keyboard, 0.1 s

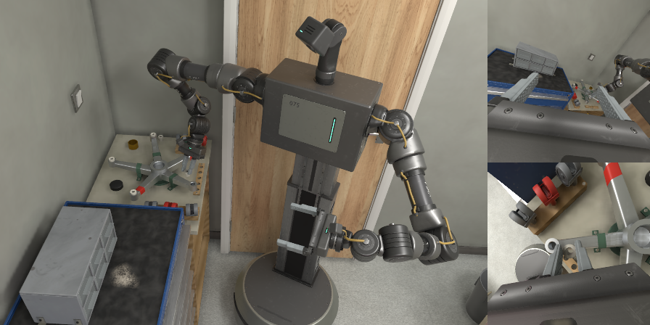R -194 1224 1387, -25 89 -38, -85 0 53, 24. L 162 878 782, -92 7 38, 36 -23 90, 110. Base. Camera 1360, 3 64 76, 100 -4 0

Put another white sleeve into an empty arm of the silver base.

R> d2 f1 s2 x24
